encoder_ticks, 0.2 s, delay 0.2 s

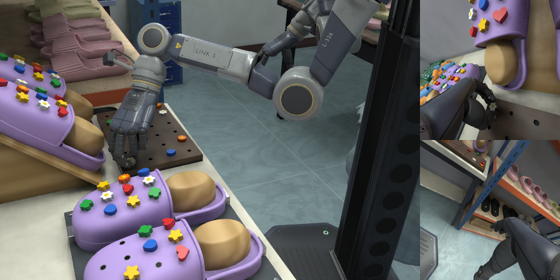R joints 85 -39 17 122 47 -91 -101, 139 -288 12, 0 0 -100, 100 0 0, 96, tips 15 -12 123, 21 106 124, 4 106 125, -13 107 122, -28 104 102. L joints -9 29 -15 70 -30 -94 81, 547 170 37, 0 0 -100, -47 -88 0, 23, tips 15 -28 124, 24 -65 125, 7 -65 125, -10 -40 66, -21 -39 60. Torso joints 629. Base. Camera 456 934 523, -8 -86 -51, -100 9 1
3021,1603,2236,3438,2584,1010,900,96,15,-12,123,21,106,124,4,106,125,-13,107,122,-28,104,102,1947,2383,1875,2848,1711,978,2967,23,15,-28,124,24,-65,125,7,-65,125,-10,-40,66,-21,-39,60,629,0,0,2048

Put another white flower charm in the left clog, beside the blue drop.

3021,1603,2236,3438,2583,1010,900,96,15,-12,123,21,106,124,4,106,125,-13,107,122,-28,104,102,1947,2381,1875,2841,1710,986,2973,11,15,-33,124,24,-57,125,7,-59,125,-10,-41,67,-21,-39,59,629,0,0,2048
